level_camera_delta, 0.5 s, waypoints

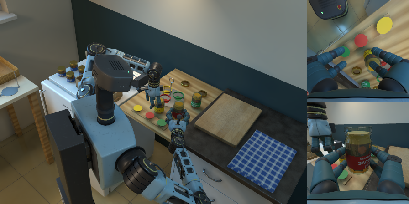R 174 995 1107, 8 0 100, 100 0 -8, 50, tips 19 -32 130, 19 34 131, -19 34 131, -19 -32 131. L 48 1043 1227, 0 100 0, -27 0 96, 54, tips 19 35 118, 19 -35 118, -19 -34 117, -19 35 118. Base. Camera 1158, 3 64 77, 100 -5 0

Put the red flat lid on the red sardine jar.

R501499499500500500485t500540481i500443463m500442463r500555465 L489572508501498500499t500501500i500500500m500500500r500501500 B500500500
